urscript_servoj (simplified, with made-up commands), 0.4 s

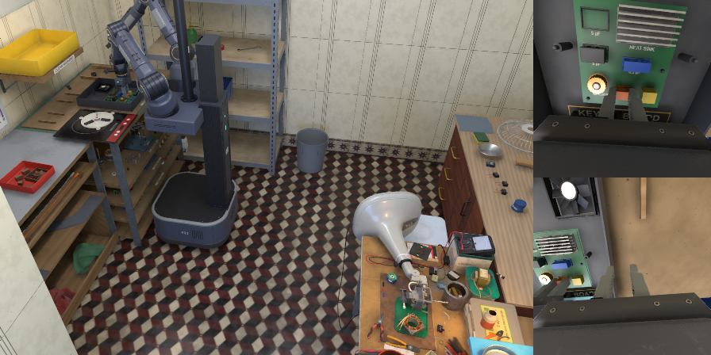R joints 4 34 -11 99 -20 45 1, 473 -304 121, 0 0 -100, 1 -100 0, 25. L joints -45 70 -5 80 -13 45 53, 415 -144 46, -1 0 -100, 1 -100 0, 19. Torso joints 558. Base. Camera -838 2051 1316, 14 -77 -62, -98 -19 1
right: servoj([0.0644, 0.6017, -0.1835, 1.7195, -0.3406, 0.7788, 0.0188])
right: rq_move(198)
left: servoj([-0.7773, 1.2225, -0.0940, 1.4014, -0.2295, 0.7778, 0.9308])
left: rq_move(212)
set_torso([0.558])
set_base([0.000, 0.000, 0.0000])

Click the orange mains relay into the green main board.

right: servoj([0.0659, 0.6051, -0.1822, 1.7121, -0.3388, 0.7840, 0.0165])
left: servoj([-0.7680, 1.2647, -0.0963, 1.3856, -0.2308, 0.7524, 0.9287])
left: rq_move(255)
